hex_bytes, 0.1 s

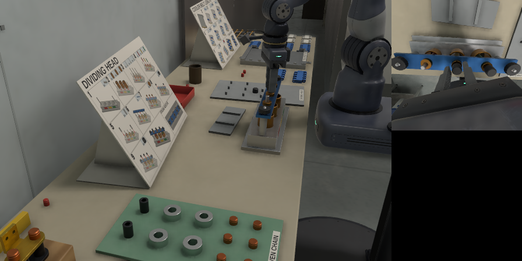R 222 409 1089, 0 100 0, -6 0 100, 29. Base. Camera 551, 0 46 89, 100 1 0

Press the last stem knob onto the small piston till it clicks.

7FD7FF7F4800800800AE7800800800
